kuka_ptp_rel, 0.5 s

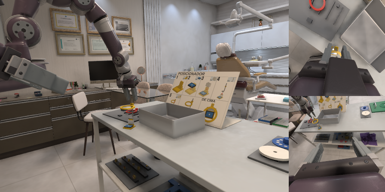R joints 14 -8 64 118 -80 -59 -171, 337 -64 291, 40 77 -50, 87 -48 -4, 94. L joints 42 17 67 68 -53 15 83, 355 512 150, 10 36 -93, 97 -26 0, 34. Torso joints 827. Base. Camera 597 -381 320, -19 97 -17, 98 18 -4

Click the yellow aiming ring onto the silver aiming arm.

R: PTP_REL {A1 -0.18, A2 -0.71, A3 1.84, A4 -1.37, A5 0.03, A6 0.10, A7 0.30}
L: PTP_REL {A1 -0.76, A2 -16.36, A3 -1.68, A4 17.66, A5 1.07, A6 0.54, A7 -0.42}
SET_torso({t1 3.0})
